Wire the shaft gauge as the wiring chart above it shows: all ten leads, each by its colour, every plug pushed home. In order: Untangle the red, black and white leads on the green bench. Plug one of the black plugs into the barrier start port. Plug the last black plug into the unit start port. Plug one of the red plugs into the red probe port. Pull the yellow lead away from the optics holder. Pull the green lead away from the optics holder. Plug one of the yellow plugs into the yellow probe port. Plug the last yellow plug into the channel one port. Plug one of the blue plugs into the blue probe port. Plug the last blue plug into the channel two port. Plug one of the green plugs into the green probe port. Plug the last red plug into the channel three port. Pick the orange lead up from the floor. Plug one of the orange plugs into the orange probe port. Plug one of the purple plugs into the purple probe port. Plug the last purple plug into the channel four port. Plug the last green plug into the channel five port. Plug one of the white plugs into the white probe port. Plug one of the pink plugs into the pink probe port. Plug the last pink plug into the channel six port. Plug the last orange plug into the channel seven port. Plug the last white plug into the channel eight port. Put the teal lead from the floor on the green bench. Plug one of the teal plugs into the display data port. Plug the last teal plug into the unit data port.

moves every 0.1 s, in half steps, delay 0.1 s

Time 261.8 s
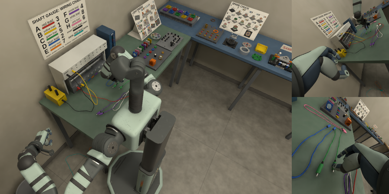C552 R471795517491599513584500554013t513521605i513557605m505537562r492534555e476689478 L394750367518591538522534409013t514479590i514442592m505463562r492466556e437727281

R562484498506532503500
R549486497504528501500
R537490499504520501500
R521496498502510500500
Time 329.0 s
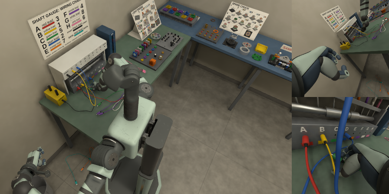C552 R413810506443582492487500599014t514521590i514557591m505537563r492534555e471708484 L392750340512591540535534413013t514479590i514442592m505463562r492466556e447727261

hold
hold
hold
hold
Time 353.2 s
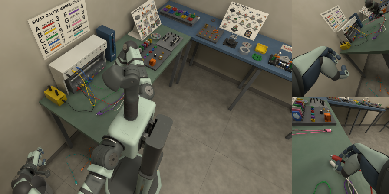C552 R484789517468583545594521528002t513528590i515548591m506538553r491536547e495686491 L392750340512591540535534413013t514479590i514442592m505463562r492466556e447726261

R405448487491468523500
R405448487490468522500
R405448487488468522500
R403446487488468522500
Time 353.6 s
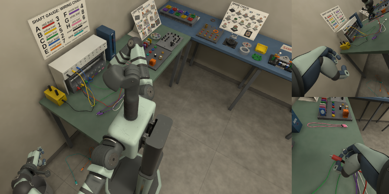C552 R461777513444578528578540548002t513528590i515548591m506538553r491536547e504677488 L392750340512591540535534413013t514479590i514442592m505463562r492466556e447726261

R405448487486468520500
R405448487484468519500
R404448489484468517500
R404450491484468517500
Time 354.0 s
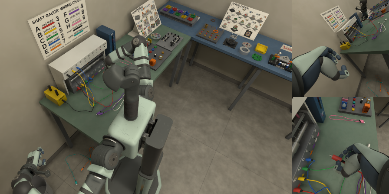C552 R442767509431572508562553558002t513528590i515548591m506538553r491536547e507675487 L392750340512591540535534413013t514479590i514442592m505463562r492466556e447726261

R406454492483470515500
R414464500486476511500
R426474512490484508500
R441486521495492505500
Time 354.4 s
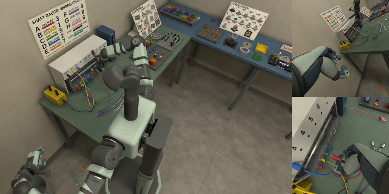C552 R421757507425564484542566562002t513528590i515548591m506538553r491536547e502675486 L392750340512591540535534413013t514479590i514442592m505463562r492466556e447726261

R457494524
R474498517
hold
R502500502
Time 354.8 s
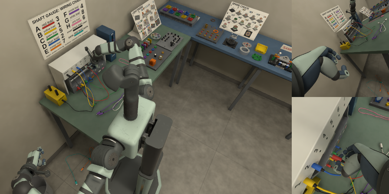C552 R412756511425563481540567562002t513528590i515548591m506538553r491536547e496677486 L392750340512591540535534413013t514479590i514442592m505463562r492466556e447727261

hold
hold
hold
hold
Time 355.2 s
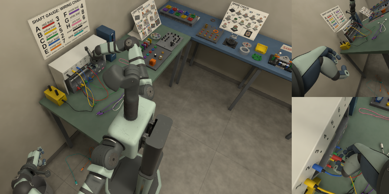C552 R412756511424563481540567562002t513528590i515548591m506538553r491536547e496677486 L392750340512591540535534413013t514479590i514442592m505463562r492466556e447727261

hold
hold
hold
R484496511497500493500
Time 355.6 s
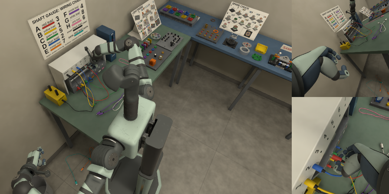C552 R412756511424563481540567562002t513528590i515548591m506538553r491536547e496677486 L392750340512591540535534413013t514479590i514442592m505463562r492466556e447727261

R468496518494500489500
R466498516
R480500508
R491498506
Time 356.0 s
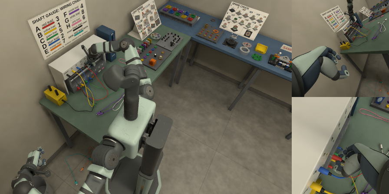C552 R406756514428566479544567560002t513528590i515548591m506538553r491536547e488678483 L392750340512591540535534413013t514479590i514442592m505463562r492466556e447727261

R497496506
R499496504
hold
hold
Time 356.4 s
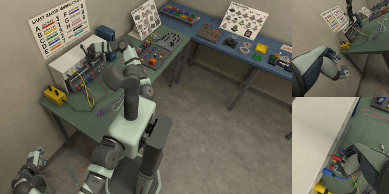C552 R406755515428566479544567560002t513528590i515548591m506538553r491536547e487679483 L393750340512591540535534413013t514479590i514442592m505463562r492466556e447727261

hold
R495498503t504515492
R489498506t504517491i503485490
R486496508t505517491i504484490
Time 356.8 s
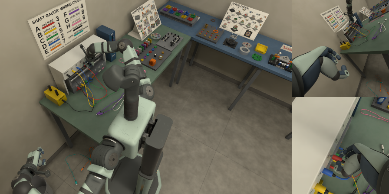C552 R405755515428566479544567560002t513528590i515548591m506538553r491536547e486679482 L393750340512591540535534413013t514479590i514442592m505463562r492466556e447727261

R484494507
R484494507
R482496507
R487496506500498502500
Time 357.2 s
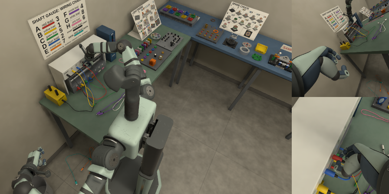C552 R404755515428566480544567560002t513528590i515548592m506538553r491536547e484680482 L393750340512591540535534413013t514479590i514442592m505463562r492466556e447726261

hold
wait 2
R491496504
R493498503
R495498503
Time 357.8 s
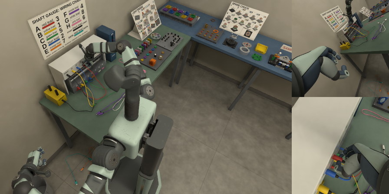C552 R403755516428566479544567560002t513528589i515548591m506538553r491536547e484680482 L393750340512591540535534413013t514479590i514442592m505463562r492466556e447726261

R498500502
hold
hold
Rt504513494i503487493
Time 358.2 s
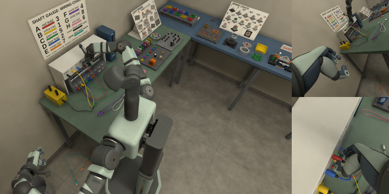C552 R403755515428566479543567560002t513528590i515548591m506538553r491536547e484680482 L393750340512591540535534413013t514479590i514442592m505463562r492466556e447726261

Rt501504498i501495498
Rt500499500i500499500
Ri500501500
Rt501499500
Ri500500499
Rt500497500i500502499
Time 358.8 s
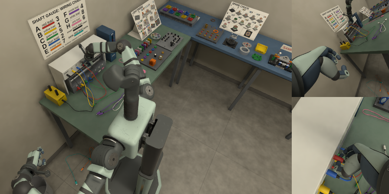C552 R402755516428566479543567560005t513527590i515550592m506538553r491536547e484680482 L392750340512591540535534413013t514479590i514442592m505463562r492466556e447726261

Rt500493500i499508499m500499503r500499502 L504498499
Rt500493501i499509499m500499506r500499504
Rt500497501i499506500m500499506r500498505
Rt501501501i500501501m500500505r500499505
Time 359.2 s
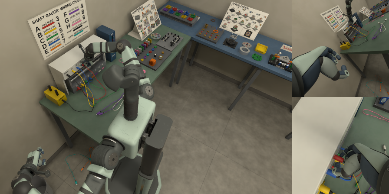C552 R403755516427566479543567560015t513520590i514558591m506536557r492535550e484680482 L392750340512591540535534413013t514479590i514442592m505463562r492466556e448727261

Rm500500504r500500504
Rm499500502r500500503
Rm499500503
hold
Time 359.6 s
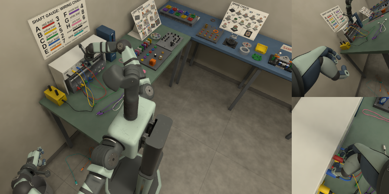C552 R403755516428566479543567560013t514521591i514558592m505536561r492534555e484680482 L392750340512591540535534413013t514479590i514442592m505463562r492466556e447727261

R504498501m500501503
R510494502
R516488503
R529482499m500500499
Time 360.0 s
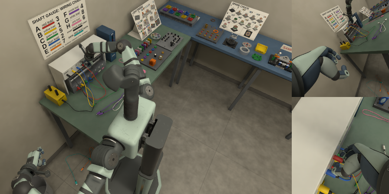C552 R404755516428566479543567560013t514521591i514558592m505537564r492534555e486679483 L392750340512591540535534413013t514479590i514442592m505463562r492466556e447727261

R542476492
R553476480500498498500
R554480472502494498500
R546488472505484495500
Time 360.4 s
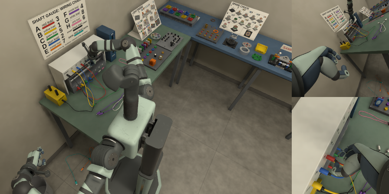C552 R412750514428566478543566561013t514521591i514558592m505537563r492534555e496674484 L392750340512591540535534413013t514479590i514442592m505463562r492466556e448727261

R535492476507476493500
R526496481510468492500
R520498483512464492500
R517498487512464490500
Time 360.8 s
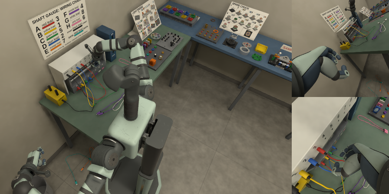C552 R419749509436571470533561572013t514521591i514558592m505537563r492534555e501671483 L392750340512591540535534413013t514479590i514442592m505463562r492466556e447726261

R517496485514464492500e509494498
R517498485513462494500
R519498485513462494500
R519498485515462495500
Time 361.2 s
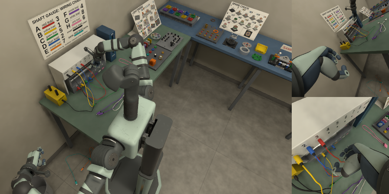C552 R422749506447576463518553583013t514521591i514558592m505537563r492534555e503670482 L392750340512591540535534413013t514479590i514442592m505463562r492466556e447727261

R518498483515462497500
R518500483515464497500
R518498483515464499500
R517498485516464499500
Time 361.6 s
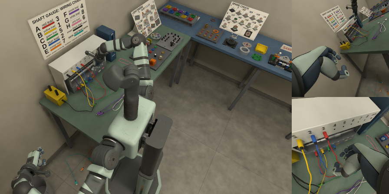C552 R426749502462583459493541591013t514521591i514558592m505537563r492534555e507667481 L392750340512591540535534413013t514479590i514442592m505463562r492466556e447727261

R517498485516462501500
R520498483514462501500
R520498483514462503500
R520500483514464503500
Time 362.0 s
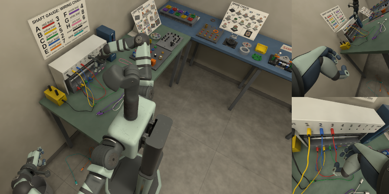C552 R430749499472587460468531589013t514521591i514558592m505537563r492534555e512666481 L392750340512591540535534413013t514479590i514442592m505463562r492466556e447726261

R518500483515464505500
R518498483515464505500
R520498483513464507500
R518498483513464507500
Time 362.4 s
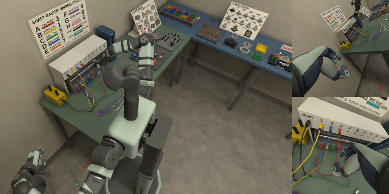C552 R433750496479590463447521582013t514521591i514558592m505537563r492534555e517666482 L392750340512591540535534413013t514479590i514442592m505463562r492466556e447726261

R518500483513464507500e511482484
R519500485513464509500e481450451
R520498483512464511500e470446445
R520496481510464510500e477466461
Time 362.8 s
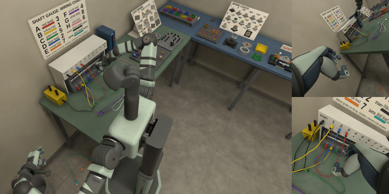C552 R437750493483593467425509565013t514521591i514558592m505537563r492534555e518660475 L393750340512591540535534413013t514479590i514442592m505463562r492466556e447726261

R518498481510464510500e488482479
R520500483510464512500e494494491
R521500486509462514500e498500498
R521500486508462514500e503504505
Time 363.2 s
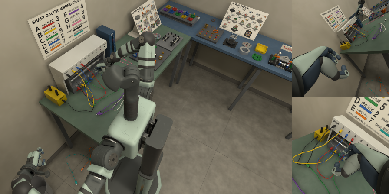C552 R440750489484594470411500546013t514521591i514558592m505537563r492534555e517657472 L392750340512591540535534413013t514479590i514442592m505463562r492466556e447726261

R522500484508464514500e500506508
R520500483506464513500e490504508
R520500483506462513500e480506506
R520500483505462515500e474508507
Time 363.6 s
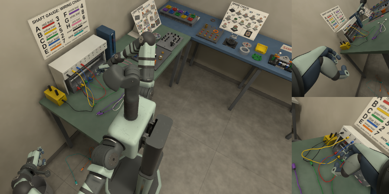C552 R445750486483594471402487518013t514521591i514558592m505537563r492534555e516658473 L392750340512591540535534413013t514479590i514442592m505463562r492466556e447726261

R522500484505464515500e469510510
R521500486503464515500e467514514
R519500485501462515500e466518518
R520502483501462516500e466524520
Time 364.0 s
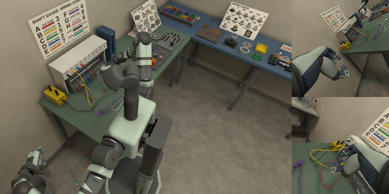C552 R448750483481593470403478494013t514521591i514558592m505537563r492534555e511659474 L392750340512591540535534413013t514479590i514442592m505463562r492466556e447726261

R519500485499464516500e473524523
R517500487499470514500
R514500491498478510500
R511500494499486506500
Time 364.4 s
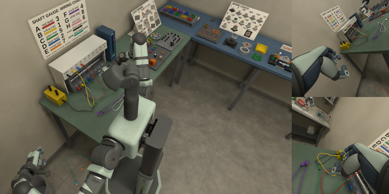C552 R451750479479591465411467468013t514521591i514558592m505537563r492534555e506664479 L392750340512591540535534413013t514479590i514442592m505463562r492466556e447726261

hold
hold
hold
hold
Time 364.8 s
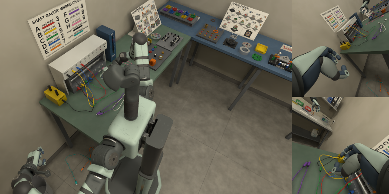C552 R452750479479591463413465465013t514521591i514558592m505537563r492534555e507665479 L392750340512591540535534413013t514479590i514442592m505463562r492466556e447726261

hold
B499502496
B498505489
B496510479
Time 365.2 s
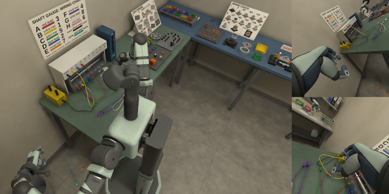C552 R454750479478591464412465466013t514521591i514558592m505537563r492534555e508665479 L392750341512591540534534412013t514479590i514442592m505463562r492466556e446726261

B494515469
B493520459
R501498494 B492524450
B490528442
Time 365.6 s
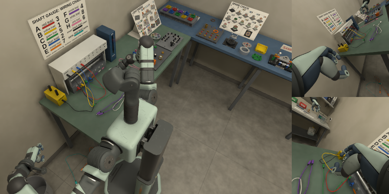C552 R466750477474591466409465476013t514521591i514558592m505537563r492534555e519665470 L389750346517591539524534409013t514479590i514442592m505463562r492466556e434726261

B489531435
B488534429
B488536424
B487538420
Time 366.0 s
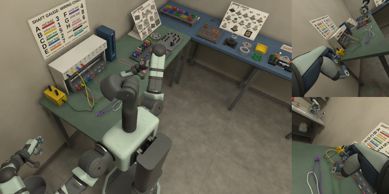C552 R486750470468591472406465495013t514521591i514558592m505537563r492534555e538665452 L385750357524591534505534406013t514479590i514442592m505463562r492466556e412726264

B487540417
B487541416
B487541415
B487540416
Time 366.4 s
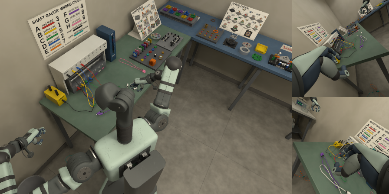C552 R505750458463591479407465514013t514521591i514558592m505537563r492534555e551665434 L383750369531591529485534407013t514479590i514442592m505463562r492466556e393726271

B487539418
B487538421
B488536426
B489533431
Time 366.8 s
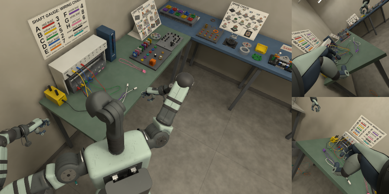C552 R524750440459591489413465536013t514521591i514558592m505537563r492534555e562665406 L384750382537591521464534413013t514479590i514442592m505463562r492466556e370726285

B490530438
B491526445
B492522453
B493517463
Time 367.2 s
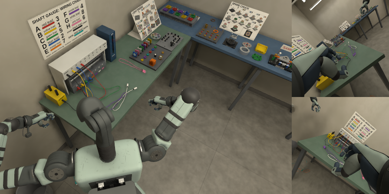C552 R535750423458591497421466551013t514521591i514558592m505537563r492534555e567665379 L387750393540591513448534421013t514479590i514442592m505463562r492466556e353726303

B495513472
B497509482
B499504492
hold
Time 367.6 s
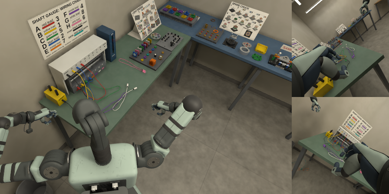C552 R537750417458591499425466556013t514521591i514558592m505537563r492534555e567665371 L388750396541591511444534425013t514479590i514442592m505463562r492466556e349726308

hold
hold
hold
hold
